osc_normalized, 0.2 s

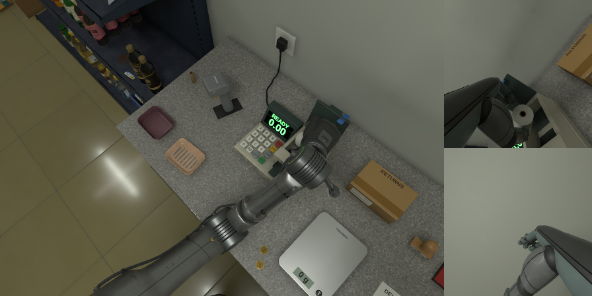R 692 36 718, 56 82 14, 83 -56 -4, 114, tips 18 -13 147, 25 124 148, 5 125 149, -15 125 145, -33 123 122. L 787 261 154, 14 38 -92, -99 0 -15, 27, tips 18 -25 148, 18 -86 149, 7 -54 74, -12 -51 67, -26 -50 61. Camera 396 117 960, 22 36 -91, 72 -68 -10

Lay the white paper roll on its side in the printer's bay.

[0.000, 0.000, 0.000, 0.000, 0.000, 0.000, -1.00, 0.000, 0.000, 0.000, 0.000, 0.000, 0.000, 0.000, 0.000, 0.000, 0.000, 0.000, 0.000, 0.000, 0.000, 0.000, 0.001, 0.005, -0.130, -0.001, 0.138, 0.001, 0.80, 0.000, 0.000, 0.000, 0.000, 0.000, 0.000, 0.000, 0.000, 0.000, 0.000, 0.000, 0.000, 0.000, 0.000, 0.000]
